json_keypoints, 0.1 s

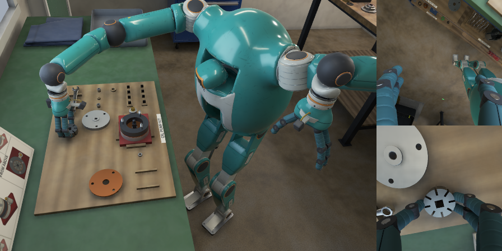R 612 -251 35, -1 1 -100, 64 77 0, 48, tips 0 -34 145, 12 32 146, -12 32 146. L 233 399 265, 1 0 -100, 0 -100 0, 126, tips 0 75 145, 12 -74 147, -12 -74 147. Base. Camera 825 577 822, -51 -51 -69, -75 65 7
{"right": {"points": [613.1, -252.0, 154.8, 590.3, -277.4, 34.7, 634.0, -224.8, 34.8], "thumb": [0.0, -33.7, 144.9], "index": [11.5, 31.9, 146.3], "middle": [-11.5, 31.7, 146.4]}, "left": {"points": [231.9, 398.4, 384.8, 233.1, 325.8, 264.6, 233.2, 471.9, 265.1], "thumb": [0.0, 75.1, 145.4], "index": [11.5, -74.0, 146.6], "middle": [-11.5, -74.0, 146.5]}, "base": [0.0, 0.0, 0.000]}

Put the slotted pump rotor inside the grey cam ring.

{"right": {"points": [612.9, -252.0, 155.4, 595.4, -271.2, 35.4, 628.7, -231.1, 35.4], "thumb": [0.0, -1.2, 133.9], "index": [11.5, 7.9, 139.3], "middle": [-11.5, 7.7, 139.3]}, "left": {"points": [231.8, 398.5, 384.9, 233.0, 325.8, 264.6, 233.1, 471.9, 265.1]}, "base": [0.1, 0.2, 0.000]}
